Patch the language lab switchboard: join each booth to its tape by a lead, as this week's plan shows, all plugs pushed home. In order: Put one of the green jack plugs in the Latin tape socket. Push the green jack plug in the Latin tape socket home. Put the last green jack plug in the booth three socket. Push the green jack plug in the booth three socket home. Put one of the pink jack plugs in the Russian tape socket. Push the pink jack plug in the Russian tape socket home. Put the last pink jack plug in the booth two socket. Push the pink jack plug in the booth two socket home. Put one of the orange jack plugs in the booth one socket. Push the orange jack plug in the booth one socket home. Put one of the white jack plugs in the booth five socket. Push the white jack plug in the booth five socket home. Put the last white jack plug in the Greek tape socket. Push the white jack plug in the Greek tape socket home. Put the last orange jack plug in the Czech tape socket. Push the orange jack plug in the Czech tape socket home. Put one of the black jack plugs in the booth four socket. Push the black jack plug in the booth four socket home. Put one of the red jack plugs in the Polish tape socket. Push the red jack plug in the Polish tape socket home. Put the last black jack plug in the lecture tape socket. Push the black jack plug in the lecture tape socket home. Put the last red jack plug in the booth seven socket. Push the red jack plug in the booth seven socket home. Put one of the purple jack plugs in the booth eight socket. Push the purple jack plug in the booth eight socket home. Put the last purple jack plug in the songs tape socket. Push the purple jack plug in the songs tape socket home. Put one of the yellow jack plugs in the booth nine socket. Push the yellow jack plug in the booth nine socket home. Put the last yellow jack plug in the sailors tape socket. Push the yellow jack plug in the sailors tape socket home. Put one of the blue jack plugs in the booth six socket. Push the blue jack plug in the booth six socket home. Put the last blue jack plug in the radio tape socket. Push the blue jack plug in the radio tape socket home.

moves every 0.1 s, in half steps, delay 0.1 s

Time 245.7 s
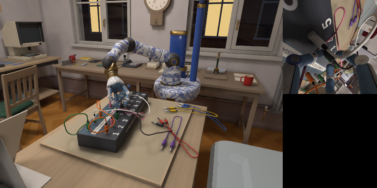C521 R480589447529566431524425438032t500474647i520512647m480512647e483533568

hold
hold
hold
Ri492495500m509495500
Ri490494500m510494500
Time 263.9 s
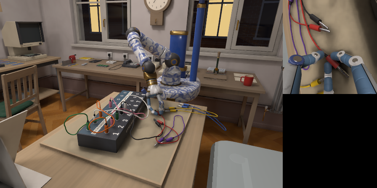C521 R527612472522583449467556576020t500477647i512504646m483505646e490520571

R500470500t500502500i503502500m498502500e488512518
R500462500i506505501m500503501e479524523
R500458500t500502500i505505501e479528523
R499468498m500503501e487522516
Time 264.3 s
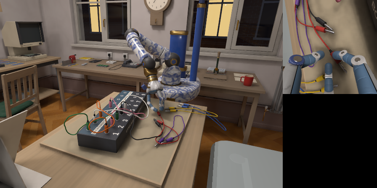C521 R527606472521583449467556576024t500478647i516507646m482508646e487523575

R499484498i501502500m500502500
hold
hold
R500498500501502497500
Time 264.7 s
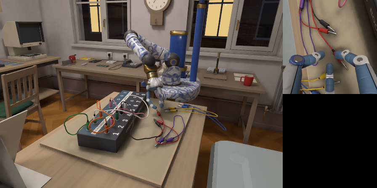C521 R527602472521583448467556576026t500479647i518510647m482510647e486525577

R499480498504506495500
R498460497510512493500
R495444496518526488500
R494440494525538483500
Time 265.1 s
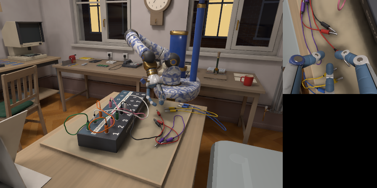C521 R527597472521585451476553581026t500479647i518510647m482510647e487524577

R494456492533550481500
R494478492537562480500
R494490492540568481500
R496496493541570485500
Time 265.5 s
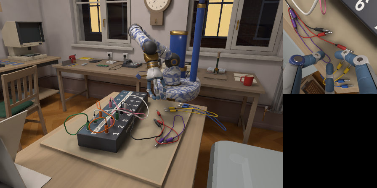C521 R525589471517592466519531593026t500479647i518510647m482510647e493515571

R496498493538572489500
R496498493538574492500
R494498494538574496500
R496500493536574500500e537496440
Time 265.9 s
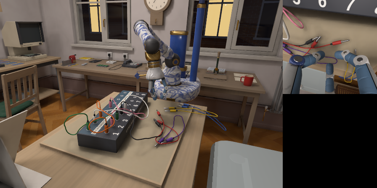C521 R524589470513598486568502573026t500479647i518510647m482510647e503509559

R496500493535574506500e535502441
R494500494534576508500
R496500493532576512500
R496500493531574518500
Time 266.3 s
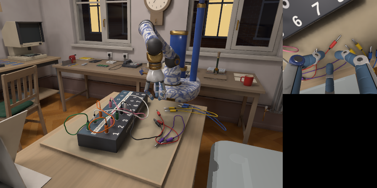C521 R523589469506599509598492516026t500479647i518510647m482510647e513510543

R496500493530574521500
R496500493528574524500
R496500493529574529500
R497502495527572533500
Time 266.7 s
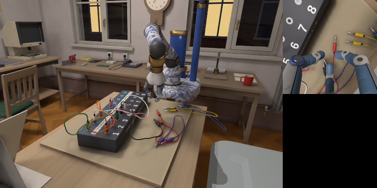C521 R521589468500595530592512461026t500479647i518510647m482510647e521515530

R496506493524570537500
R496510493524568539500
R496530493523566542500
R496552493522562543500
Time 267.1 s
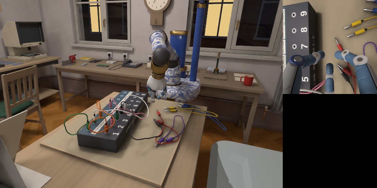C521 R520592468494587548553544428026t500479647i518510647m482510647e529526518

R495568496518552541500
R496572498514540536500
R499556498508526523500
R499536498503512512500
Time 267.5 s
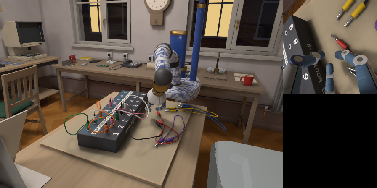C521 R520604467490579560518561422026t500479647i518510647m482510647e534539510

R498518501501504504500
hold
hold
hold
R511498505e493490504
